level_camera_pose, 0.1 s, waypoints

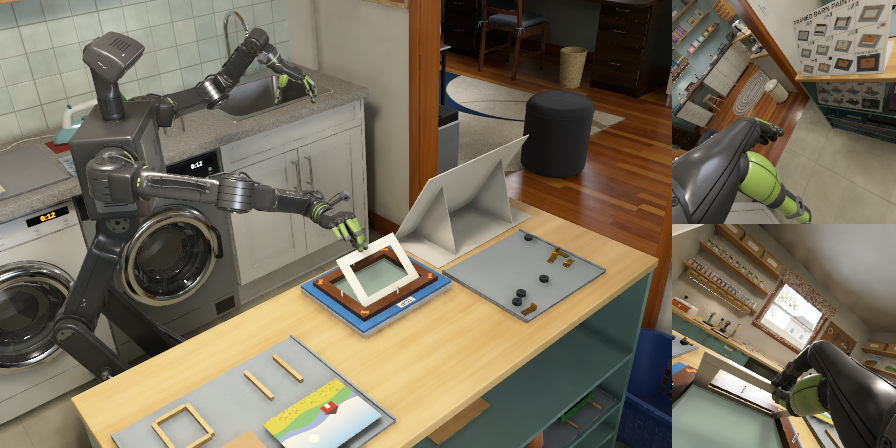R 12 931 1467, 47 65 -60, 33 -76 -56, 0, tips 16 38 125, 24 51 126, 7 53 125, -10 43 55, -22 42 51. L -175 731 2058, 0 100 0, -100 0 -6, 96, tips 15 12 123, 21 -106 124, 4 -106 125, -13 -107 122, -28 -104 102. Base. Camera 1061, -3 50 86, 100 6 0
R503733617547565440533424444000t500500500i500500500m500500500r500500500l500500500 L456683765500600500400500494096t500500500i500500500m500500500r500500500l500500500 B500500500

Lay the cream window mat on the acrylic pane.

R503735618544565438537424447001i500501500
